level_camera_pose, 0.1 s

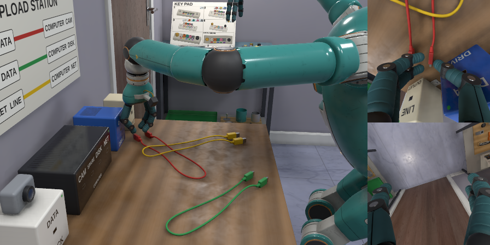R 211 175 1569, 0 100 0, -39 0 -92, 126, tips 0 -75 146, 12 74 147, -12 74 147. L -130 431 1016, -5 99 16, -80 6 -60, 15, tips 0 17 145, 12 -15 146, -12 -15 146. Base. Camera 474, 0 38 93, 100 -1 0
R553544642500600500461500408126t500500500i500500500m500500500 L468608504495599516420506440015t500500500i500500500m500500500 B500500500

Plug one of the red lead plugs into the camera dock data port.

L467611504495599516420506440017t500501501i500499501m500499501
